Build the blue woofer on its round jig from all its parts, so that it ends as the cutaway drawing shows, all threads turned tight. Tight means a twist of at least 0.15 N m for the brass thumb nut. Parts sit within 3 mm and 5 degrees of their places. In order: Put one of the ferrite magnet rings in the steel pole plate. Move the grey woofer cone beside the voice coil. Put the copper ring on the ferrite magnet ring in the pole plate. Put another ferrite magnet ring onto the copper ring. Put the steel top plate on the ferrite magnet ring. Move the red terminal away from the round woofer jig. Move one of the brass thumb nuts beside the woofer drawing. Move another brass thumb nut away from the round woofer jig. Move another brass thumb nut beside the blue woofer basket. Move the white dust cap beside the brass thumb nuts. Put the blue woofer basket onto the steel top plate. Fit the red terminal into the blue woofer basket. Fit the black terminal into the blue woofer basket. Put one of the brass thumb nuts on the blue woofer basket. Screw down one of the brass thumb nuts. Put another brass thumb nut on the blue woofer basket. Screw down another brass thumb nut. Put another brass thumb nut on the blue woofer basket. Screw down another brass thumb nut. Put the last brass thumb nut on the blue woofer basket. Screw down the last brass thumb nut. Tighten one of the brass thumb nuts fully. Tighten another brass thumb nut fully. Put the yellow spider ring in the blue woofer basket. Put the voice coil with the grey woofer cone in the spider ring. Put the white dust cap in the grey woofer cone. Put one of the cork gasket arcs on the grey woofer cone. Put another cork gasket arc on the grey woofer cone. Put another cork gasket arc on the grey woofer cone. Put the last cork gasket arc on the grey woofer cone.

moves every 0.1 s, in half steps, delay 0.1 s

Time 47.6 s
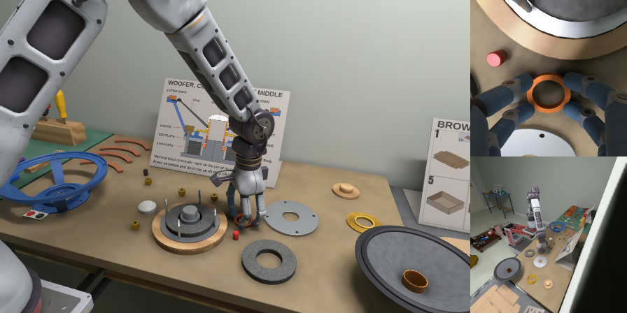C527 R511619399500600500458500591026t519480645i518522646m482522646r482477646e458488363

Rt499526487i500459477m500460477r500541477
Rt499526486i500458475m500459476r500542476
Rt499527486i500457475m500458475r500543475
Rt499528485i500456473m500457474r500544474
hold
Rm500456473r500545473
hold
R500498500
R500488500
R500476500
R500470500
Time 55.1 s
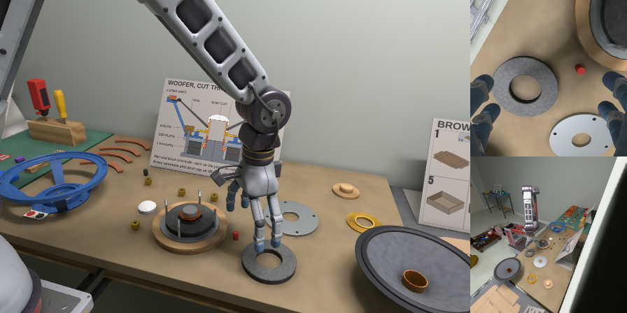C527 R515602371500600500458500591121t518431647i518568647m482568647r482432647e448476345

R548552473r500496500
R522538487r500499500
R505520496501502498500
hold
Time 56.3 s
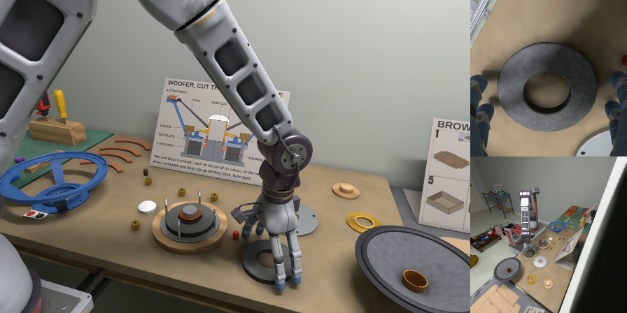C527 R523618366500600500458499591126t518426647i518574647m482574647r482426647e463485346

R500506500
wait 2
Rt500503500i500497500m500497500r500503500
Rt500505500i500495500m500495500r500505500
hold
Rt500503499i500496499m500496499r500504499
Rt500503500i500496500m500496500r500504500
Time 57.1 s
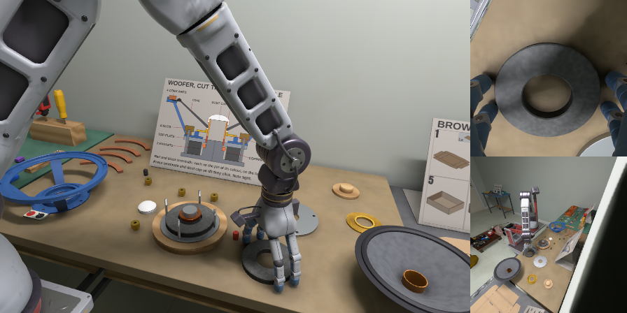C527 R524619366500600500458500591119t518432647i518567647m482567647r482433647e464486346

Rt500503500i500496500m500496500r500504500
Rt500503500i500495500m500495500r500505500
Rt500503500
Rt500503500i500496500m500496500r500499500
Rt500503500i500496500m500496500r500499500
Rt500503500i500499500m500501500
Rt500513502i500480502m500479502r500523503
Rt500529501i500457498m500456498r500546499
Rt500542498i500439489m500439489r500562491
hold
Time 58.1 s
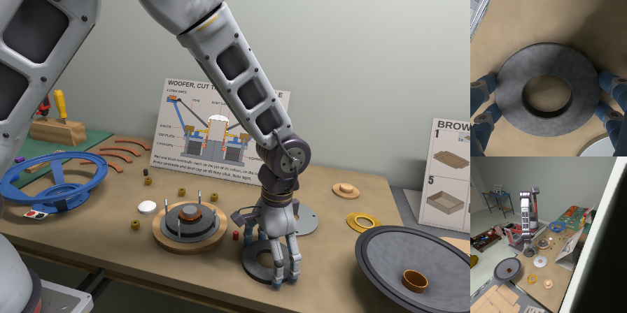C527 R524619366500600500458500591103t519440647i518559647m482559647r482439647e464486346

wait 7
R500498500
R500490500
R500480500
R501468498
R501466498
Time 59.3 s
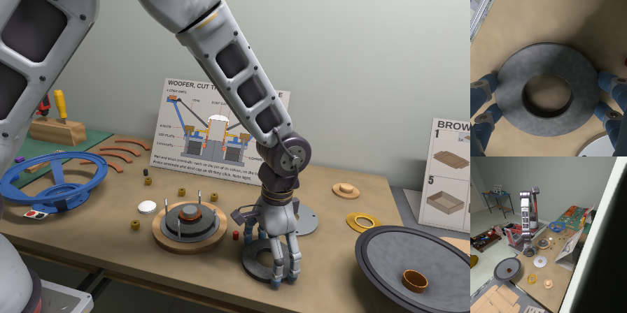C527 R523618366500600500458500591103t519440647i518558647m482559647r482439647e463485346

R500474500
hold
R502494501
hold
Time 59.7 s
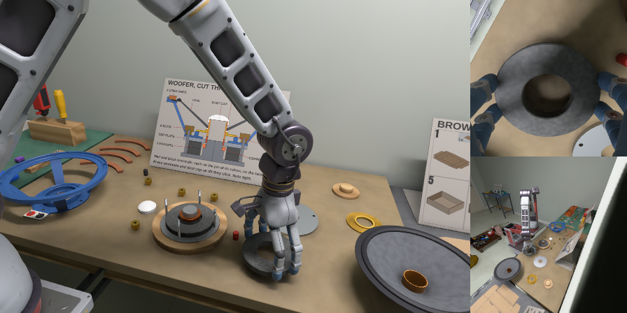C527 R523613366500600500458500591103t519440647i518558647m482559647r482439647e460483345

R499496502
R492490504
R482480511
R464462521500502500500
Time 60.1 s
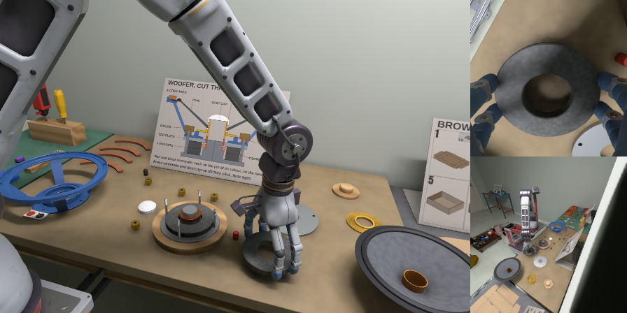C527 R523613366500600500458500591103t519440647i518558647m482559647r482439647e460483345

R446448532
R430434540
R422434547500502500500
R412450551
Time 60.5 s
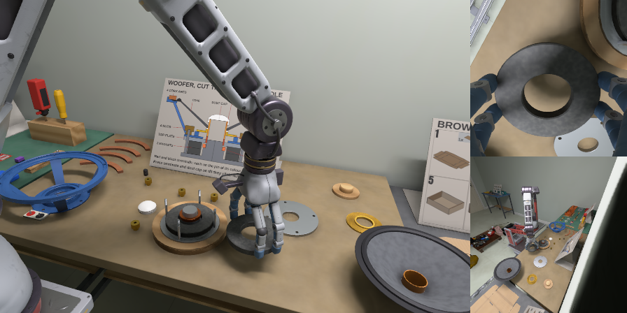C527 R513603372500600500459501591103t519440647i518558647m482558647r482439647e449477345

R404474558500502500500
R398490559499502502500
R402496557
R416498549502502501500
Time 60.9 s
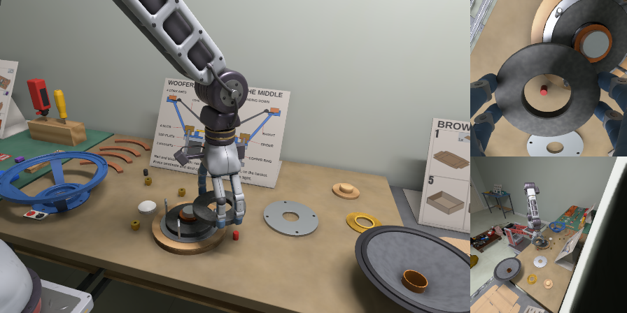C527 R493597384501600499460501592103t519440647i518558647m482558647r482439647e434471346

R434500538502502501500
R460510523
R484516511
R496512502
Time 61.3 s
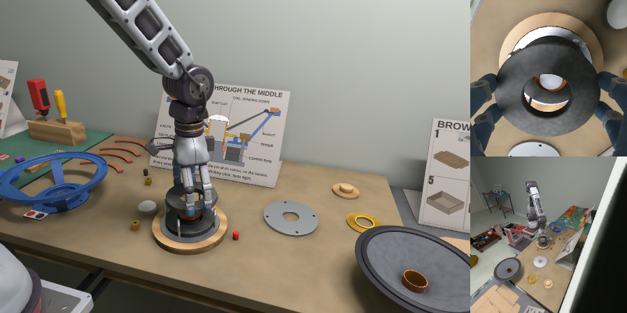C527 R479598392501600499461501592103t519440647i518558647m482558647r482439647e427470347

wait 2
Ri501441489m501441489r501560490
Ri501441489m501441489r501560490
R499498502i501441489m501441489r501560490
R499500502i501441489m501441489r501560491
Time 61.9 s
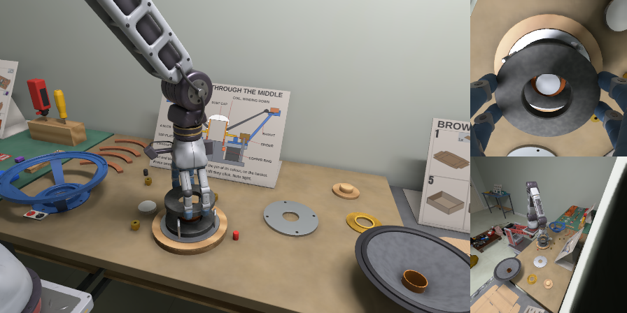C527 R478600392500600500461501592103t519440647i518558647m482559647r482439647e428470348

R499506502499502502500i501441489m501441489r501560491
R500512500i501441489m501441489r501560491
R500520500i501441489m501441489r501560491
R498526499i501441489m501441489r502560491
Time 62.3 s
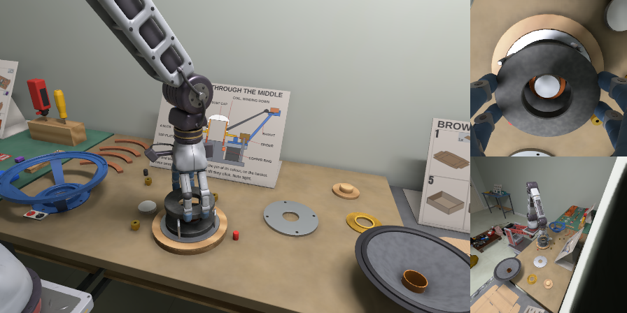C527 R478602392499600499462501593103t519440647i518558647m482559647r482439647e430471350

R500532500i502441489m502441489r502560491
R500534500i502441489m502441489r502560491
R500528500i502441489m502441489r502560491
R498518499i502441489m502441489r502560491
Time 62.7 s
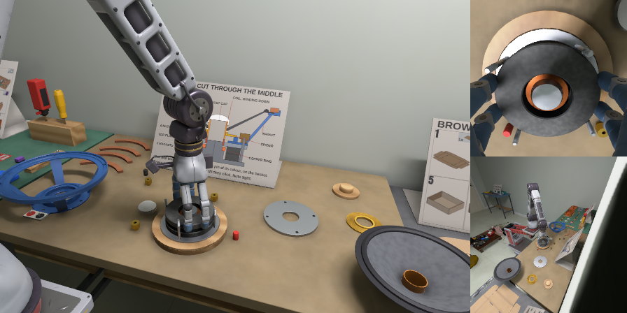C527 R478609392499600499462501593103t519440647i518558647m482559647r482439647e434473353

Ri502441489m502441489r502560491
Ri502441489m502441489r502560491
R500502500498500499500i502441489m502441489r502560491
Ri502441489m502441489r502560491
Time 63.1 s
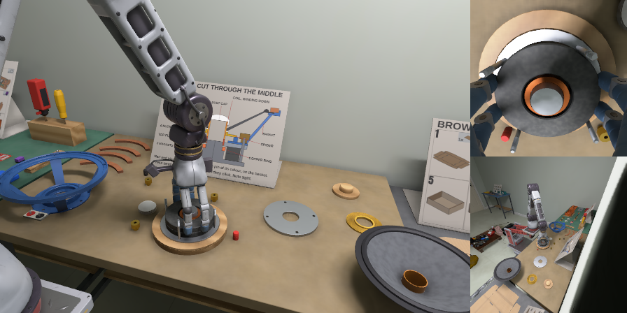C527 R478611392500600499462501593103t519440647i518558647m482558647r482439647e435473354

Ri502441489m502441489r502560491
R500504500t499530501i501454496m502454496r502546497
Rt500510501i501484501m501484501r501516502
Rt500499500i500500501m500500501r500500501
Ri500501500m500501500r500499500
hold
Rt500500501i500500501m500500501r500500501
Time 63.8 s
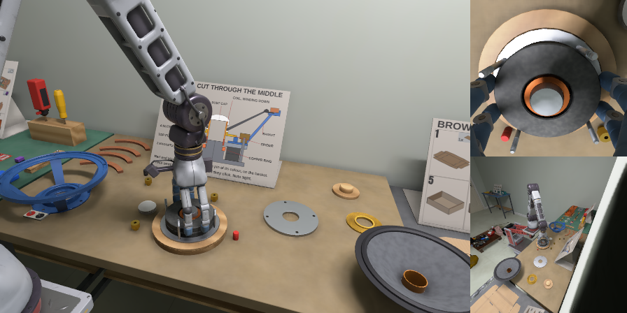C527 R478611392500600499462501593108t519437647i518561647m482561647r482436647e435473355

Rt500498500i500502500m500502500r500498500
Rt500493499i500506500m500506500r500494500
Rt499491499i500509500m500510500r500491500
Rt499491500i500510500m500510500
Rr500497500
